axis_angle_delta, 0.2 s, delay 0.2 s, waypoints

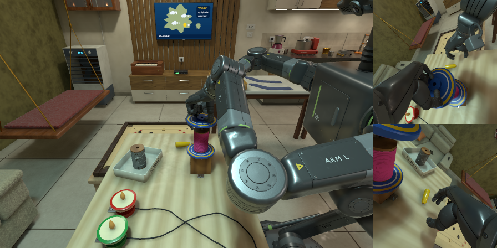R 486 -211 102, 0 0 -100, 98 20 0, 46, tips 15 16 124, 23 77 125, 6 77 125, -10 40 67, -22 39 60. L 463 -40 222, 0 0 -100, -77 63 0, 18, tips 17 -24 107, 17 -69 108, 6 -45 62, -10 -43 56, -22 -42 51. Base. Camera 422 574 537, 13 -87 -47, -99 -15 0

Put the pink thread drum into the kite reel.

right position: 0.2 0.1 0.1; rotation: 0.47 -0.09 -0.88 4.6; gripper: 4.0; thumb: 0.0 0.6 0.0; index: 0.0 -0.3 0.0; middle: 0.0 -0.2 0.0; ring: 0.0 0.0 -0.1; little: 0.1 0.1 -0.1
left position: 0.0 0.0 -1.3; gripper: 0.3; thumb: 0.0 -1.0 -0.4; index: 0.2 1.2 -0.5; middle: 0.0 0.1 0.1; ring: 0.0 0.0 0.0; little: 0.1 0.2 0.2
base: 0.0 0.0 0.0
